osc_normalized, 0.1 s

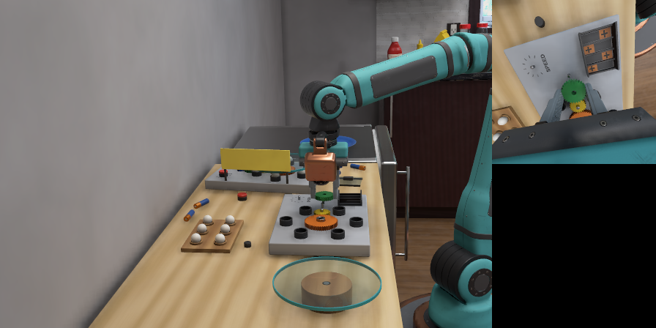R 394 235 929, 0 0 -100, -99 -11 0, 41. Camera 142 1534 1392, 31 -91 -28, -95 -31 -6

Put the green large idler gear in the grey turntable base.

[0.001, 0.004, 0.000, 0.000, 0.000, 0.000, 0.43]
